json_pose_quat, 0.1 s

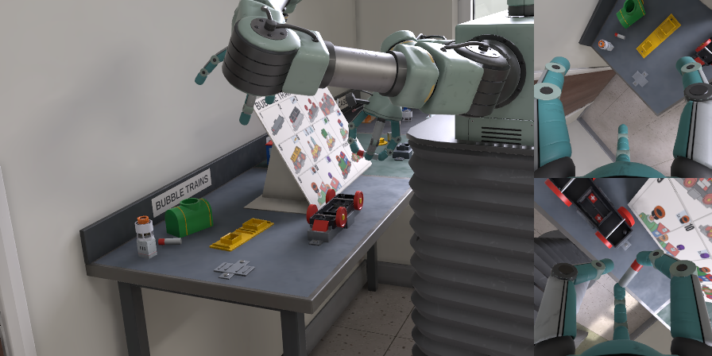R 380 -54 140, 30 14 -94, 47 -88 1, 41, tips 0 -23 143, 30 11 145, -29 10 145. L 458 302 332, 46 9 -89, -16 -97 -18, 142, tips 0 82 147, 71 -41 147, -71 -41 147. Base. Camera -363 1317 566, 58 -76 -29, -81 -58 -7
{"right": {"position": [0.380, -0.054, 0.140], "rotation": [0.035, -0.957, -0.238, -0.163], "gripper": 0.041, "thumb": [0.000, -0.023, 0.143], "index": [0.030, 0.011, 0.145], "middle": [-0.029, 0.010, 0.145]}, "left": {"position": [0.458, 0.302, 0.332], "rotation": [0.071, -0.966, 0.101, -0.228], "gripper": 0.142, "thumb": [0.000, 0.082, 0.147], "index": [0.071, -0.041, 0.147], "middle": [-0.071, -0.041, 0.147]}, "base": [0.000, 0.000, 0.000]}

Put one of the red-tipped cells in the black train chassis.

{"right": {"position": [0.380, -0.054, 0.139], "gripper": 0.027, "index": [0.015, 0.008, 0.141], "middle": [-0.015, 0.008, 0.141]}, "left": {"position": [0.458, 0.302, 0.331], "rotation": [0.072, -0.966, 0.102, -0.228]}, "base": [0.006, 0.041, -0.111]}
